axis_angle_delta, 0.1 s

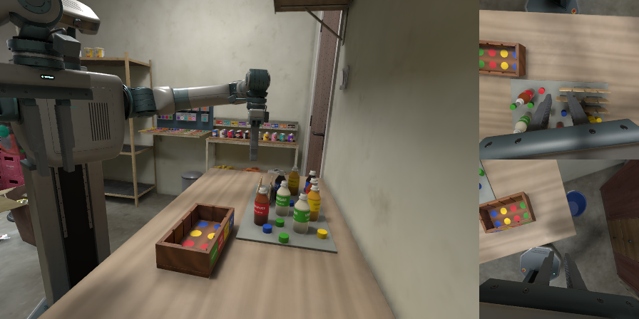R 479 -189 1054, 0 0 -100, 0 -100 0, 26. L 543 368 994, 0 -1 -100, -59 80 0, 38. Base. Camera 978 -325 1180, -56 79 -24, 81 59 4

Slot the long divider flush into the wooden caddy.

right position: 0.0 0.0 0.0; rotation: -0.84 0.41 -0.36 0.1
left position: -0.3 1.5 -1.5; rotation: 0.04 0.02 1.00 12.5; gripper: 2.6
base: 0.0 0.0 0.0
